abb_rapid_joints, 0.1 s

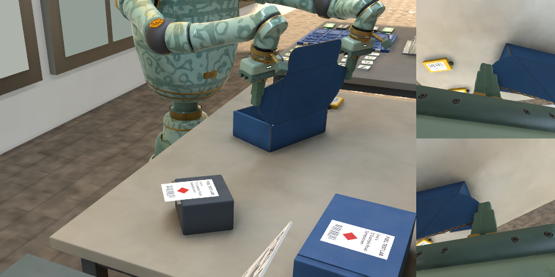R joints 80 20 -60 63 129 -143 94, 567 -176 177, -19 3 -98, 0 -100 -3, 0. L joints 85 27 -71 64 131 -132 84, 567 215 176, -19 -3 -98, 1 -100 3, 0. Torso joints 327. Base. Camera 1435 -1025 589, -72 57 -40, 62 78 0
T_ROB_R: MoveAbsJ [80.4,20.2,-60.5,62.8,128.6,-142.6,93.6], vmax, fine, tool0;
T_ROB_R: g_MoveTo 0.0;
T_ROB_L: MoveAbsJ [85.2,26.9,-71.1,63.6,130.8,-132.4,84.4], vmax, fine, tool0;
T_ROB_L: g_MoveTo 0.0;
Set_torso [327.3];
Set_base [0.0,0.0,0.0];

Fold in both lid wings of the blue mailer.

T_ROB_R: MoveAbsJ [79.6,22.9,-61.4,70.0,131.4,-140.7,97.2], vmax, fine, tool0;
T_ROB_R: g_MoveTo 0.3;
T_ROB_L: MoveAbsJ [84.9,29.4,-71.9,70.4,133.2,-131.2,88.2], vmax, fine, tool0;
Set_base [0.1,0.1,0.0];
